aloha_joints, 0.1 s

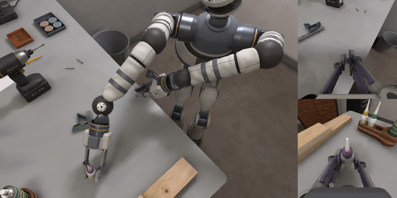R joints 137 -7 -30 68 95 -29 -79, 696 -295 69, 79 5 -61, 7 -100 0, 29. L joints 141 -8 60 92 -19 -18 141, 329 -242 56, -3 -71 -70, -100 4 0, 9. Torso joints 411. Camera 870 -56 858, -54 -15 -83, -27 96 1
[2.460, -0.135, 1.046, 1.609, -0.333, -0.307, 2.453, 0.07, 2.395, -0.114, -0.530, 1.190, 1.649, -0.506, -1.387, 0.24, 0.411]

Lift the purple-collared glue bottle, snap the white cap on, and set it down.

[2.461, 0.009, 1.081, 1.644, -0.396, -0.407, 2.468, 0.06, 2.491, -0.147, -0.532, 1.339, 1.699, -0.601, -1.520, 0.18, 0.413]
